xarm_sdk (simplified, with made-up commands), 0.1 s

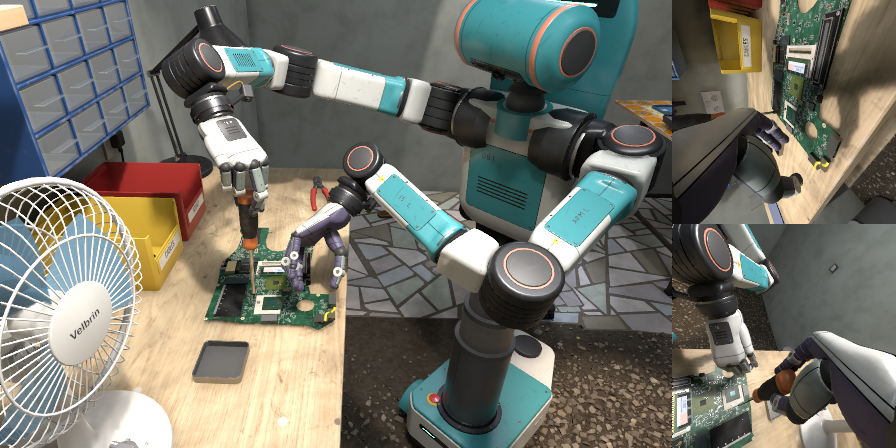R 588 -166 1096, 7 5 -100, -3 100 4, 25, tips 11 25 122, 23 62 123, 7 68 123, -8 28 64, -17 31 57. L 525 -82 948, 44 57 -70, -67 73 17, 47, tips 15 -17 122, 22 -80 123, 4 -78 123, -13 -78 120, -27 -80 107. Camera 917 402 1455, -57 -63 -53, -74 67 0
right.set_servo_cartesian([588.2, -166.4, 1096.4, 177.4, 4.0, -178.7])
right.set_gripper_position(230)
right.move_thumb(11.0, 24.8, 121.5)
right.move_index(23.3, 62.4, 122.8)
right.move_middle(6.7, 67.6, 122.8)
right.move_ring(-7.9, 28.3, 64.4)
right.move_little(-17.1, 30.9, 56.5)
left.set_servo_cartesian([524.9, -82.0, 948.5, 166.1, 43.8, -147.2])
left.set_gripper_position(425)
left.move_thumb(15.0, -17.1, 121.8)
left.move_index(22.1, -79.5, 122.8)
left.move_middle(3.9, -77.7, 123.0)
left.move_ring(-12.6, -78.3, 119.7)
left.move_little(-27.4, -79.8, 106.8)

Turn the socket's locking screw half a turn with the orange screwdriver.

right.set_servo_cartesian([589.2, -166.0, 1098.8, 177.5, 3.3, -190.2])
right.set_gripper_position(92)
right.move_thumb(14.7, 44.8, 114.6)
right.move_index(22.3, 52.7, 119.9)
right.move_middle(5.8, 56.4, 118.3)
right.move_ring(-8.1, 28.2, 63.6)
right.move_little(-16.5, 30.8, 57.7)
left.set_servo_cartesian([505.7, -108.0, 979.0, 163.8, 53.8, -151.4])
left.set_gripper_position(418)
left.move_thumb(15.0, -16.8, 121.8)
left.move_index(21.7, -78.1, 123.1)
left.move_middle(4.0, -77.2, 123.0)
left.move_ring(-12.6, -78.4, 119.7)
left.move_little(-27.3, -79.5, 107.0)
